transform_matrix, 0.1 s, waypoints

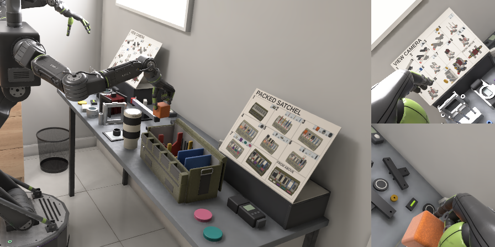R 524 -495 228, 1 -6 -100, 99 14 0, 33, tips 14 15 124, 15 81 125, 6 45 63, -10 43 56, -22 42 51. L 420 353 372, 17 -2 -99, -97 17 -17, 96, tips 15 12 123, 21 -106 124, 4 -106 125, -13 -107 122, -28 -104 102. Base. Camera -289 -1872 814, 53 76 -38, 84 -52 12
right matrix: -0.137 0.991 0.007 0.524 0.989 0.137 -0.063 -0.495 -0.063 -0.001 -0.998 0.228; gripper: 0.033; thumb: 0.014 0.015 0.124; index: 0.015 0.081 0.125; middle: 0.006 0.045 0.063; ring: -0.010 0.043 0.056; little: -0.022 0.042 0.051
left matrix: -0.166 -0.972 0.169 0.420 -0.986 0.165 -0.016 0.353 -0.012 -0.169 -0.985 0.372; gripper: 0.096; thumb: 0.015 0.012 0.123; index: 0.021 -0.106 0.124; middle: 0.004 -0.106 0.125; ring: -0.013 -0.107 0.122; little: -0.028 -0.104 0.102
base: 0.000 0.000 0.000

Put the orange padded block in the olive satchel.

right matrix: 0.011 1.000 -0.003 0.522 0.998 -0.011 -0.063 -0.529 -0.063 -0.002 -0.998 0.239; gripper: 0.017; thumb: 0.016 0.033 0.121; index: 0.016 0.063 0.122; ring: -0.010 0.042 0.056; little: -0.021 0.041 0.052
left matrix: -0.166 -0.972 0.169 0.420 -0.986 0.165 -0.018 0.354 -0.011 -0.170 -0.985 0.372
base: 0.000 0.001 0.000
